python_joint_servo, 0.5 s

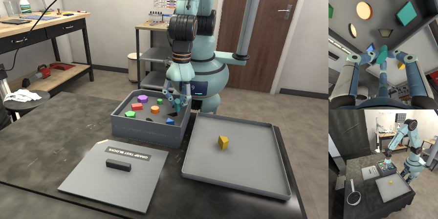R joints 0 20 117 1 34 -108, 412 4 906, 1 1 -100, -31 95 1, 20, tips 0 -20 147, 15 9 146, -15 9 146. Torso joints 265. Base. Camera 1091 143 1280, -83 -23 -51, -29 96 3
arm.servo_j([-0.003, 0.350, 2.042, 0.017, 0.595, -1.893])
arm.gripper.move(0.020)
arm.move_thumb(0.000, -0.020, 0.147)
arm.move_index(0.015, 0.009, 0.146)
arm.move_middle(-0.015, 0.009, 0.146)
torso.move(0.265)
base.move(0.000, 0.000, 0.000)

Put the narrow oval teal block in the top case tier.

arm.servo_j([0.178, 0.484, 1.898, 0.051, 0.610, -2.579])
arm.gripper.move(0.005)
arm.move_thumb(0.000, -0.009, 0.142)
arm.move_index(0.006, 0.002, 0.141)
arm.move_middle(-0.006, 0.001, 0.141)
